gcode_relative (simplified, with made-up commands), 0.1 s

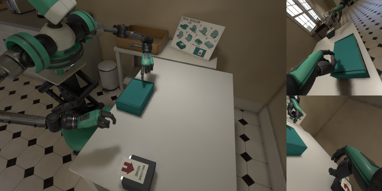R 564 -286 903, 57 34 -74, 58 48 66, 26, tips 15 27 124, 23 68 125, 6 67 126, -10 40 66, -21 39 60. L 546 155 879, 6 -13 -99, -39 91 -14, 0, tips 33 -78 95, 28 -110 121, 5 -40 64, -10 -38 59, -22 -38 54. Base. Camera 867 -607 1476, -29 66 -69, 92 40 1

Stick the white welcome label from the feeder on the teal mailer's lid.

T1 G91 G1 X7.1 Y-19.9 Z-3.6 A1.7 B-2.1 C-1.6 S25.8
T2 G91 G1 X0.3 Y0.5 Z0.1 A0.0 B0.0 C-0.2 S0.0
